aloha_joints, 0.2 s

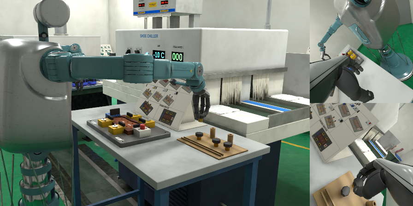R joints 104 64 -102 83 91 -47 3, 594 -391 116, 0 0 -100, 95 30 0, 23, tips 15 28 124, 24 66 125, 7 67 125. L joints 88 90 -77 122 127 -80 -71, 315 321 153, 0 0 -100, 18 98 0, 64, tips 15 -7 124, 21 -87 126, 4 -86 125. Torso joints 292. Base. Camera -230 -1279 442, 54 81 -23, 83 -55 1
[1.534, 1.575, -1.336, 2.124, 2.211, -1.392, -1.237, 0.67, 0.015, -0.007, 0.124, 0.021, -0.087, 0.126, 0.004, -0.086, 0.125, 1.810, 1.115, -1.779, 1.456, 1.597, -0.815, 0.045, 0.24, 0.015, 0.028, 0.124, 0.024, 0.066, 0.125, 0.007, 0.067, 0.125, 0.292, 0.000, 0.000, 0.000]

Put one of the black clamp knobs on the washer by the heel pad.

[1.534, 1.575, -1.336, 2.124, 2.211, -1.392, -1.237, 0.67, 0.015, -0.007, 0.124, 0.021, -0.087, 0.126, 0.004, -0.086, 0.125, 1.756, 1.087, -1.699, 1.448, 1.806, -0.869, -0.349, 0.09, 0.016, 0.045, 0.119, 0.023, 0.058, 0.123, 0.006, 0.060, 0.123, 0.292, 0.000, 0.000, 0.000]
